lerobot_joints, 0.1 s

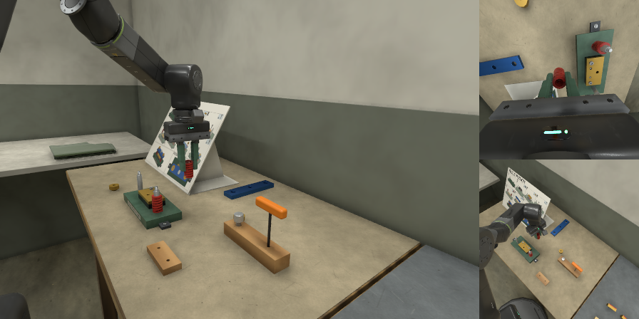R joints -48 44 73 0 63 129, 487 377 117, 1 0 -100, -99 -17 -1, 23. Torso joints 485. Base. Camera 330 -331 342, 38 88 -28, 92 -39 2
{"j1.pos": -48.1, "j2.pos": 44.3, "j3.pos": 72.6, "j4.pos": -0.4, "j5.pos": 63.0, "j6.pos": 128.5, "grip.pos": 21, "t1.pos": 485.2, "forward.pos": 0.0, "left.pos": 0.0, "turn_left.pos": 0.0}

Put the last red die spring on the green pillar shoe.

{"j1.pos": -53.7, "j2.pos": 41.3, "j3.pos": 74.0, "j4.pos": 0.0, "j5.pos": 64.6, "j6.pos": 132.3, "grip.pos": 0, "t1.pos": 485.2, "forward.pos": 0.1, "left.pos": -0.1, "turn_left.pos": 0.0}
